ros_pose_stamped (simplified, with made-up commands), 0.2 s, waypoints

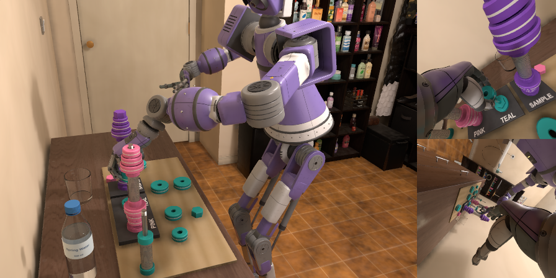R 329 -352 204, 94 30 -15, -30 95 0, 96, tips 15 -12 123, 21 106 124, 4 106 125, -13 107 122. L 579 191 133, 0 0 -100, -100 -1 0, 33, tips 16 -22 124, 24 -69 125, 6 -71 125, -10 -42 56. Base. Camera 666 1133 677, -30 -85 -42, -95 32 3
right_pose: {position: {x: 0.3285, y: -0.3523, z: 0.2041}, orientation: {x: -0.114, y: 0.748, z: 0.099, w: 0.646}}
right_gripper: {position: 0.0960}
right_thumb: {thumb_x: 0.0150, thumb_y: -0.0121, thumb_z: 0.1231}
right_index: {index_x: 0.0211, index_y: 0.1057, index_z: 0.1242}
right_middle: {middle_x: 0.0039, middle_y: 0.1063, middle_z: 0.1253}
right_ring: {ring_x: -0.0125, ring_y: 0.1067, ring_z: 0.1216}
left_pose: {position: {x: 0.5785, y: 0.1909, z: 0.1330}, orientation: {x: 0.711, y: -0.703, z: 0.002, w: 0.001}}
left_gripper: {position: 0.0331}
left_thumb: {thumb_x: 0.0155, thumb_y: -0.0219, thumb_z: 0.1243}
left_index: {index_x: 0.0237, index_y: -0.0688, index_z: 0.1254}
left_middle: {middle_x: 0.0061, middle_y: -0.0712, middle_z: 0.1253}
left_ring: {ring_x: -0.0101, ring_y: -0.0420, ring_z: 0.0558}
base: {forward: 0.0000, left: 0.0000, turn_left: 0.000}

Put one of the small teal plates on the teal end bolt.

right_pose: {position: {x: 0.3284, y: -0.3528, z: 0.2047}, orientation: {x: -0.114, y: 0.748, z: 0.099, w: 0.646}}
right_thumb: {thumb_x: 0.0149, thumb_y: -0.0120, thumb_z: 0.1231}
right_ring: {ring_x: -0.0126, ring_y: 0.1067, ring_z: 0.1216}
left_pose: {position: {x: 0.5785, y: 0.1909, z: 0.1030}, orientation: {x: 0.710, y: -0.704, z: 0.001, w: 0.001}}
left_gripper: {position: 0.0182}
left_thumb: {thumb_x: 0.0177, thumb_y: -0.0470, thumb_z: 0.1171}
left_index: {index_x: 0.0220, index_y: -0.0580, index_z: 0.1226}
left_middle: {middle_x: 0.0060, middle_y: -0.0585, middle_z: 0.1213}
left_ring: {ring_x: -0.0100, ring_y: -0.0416, ring_z: 0.0565}
base: {forward: -0.0002, left: 0.0002, turn_left: 0.000}
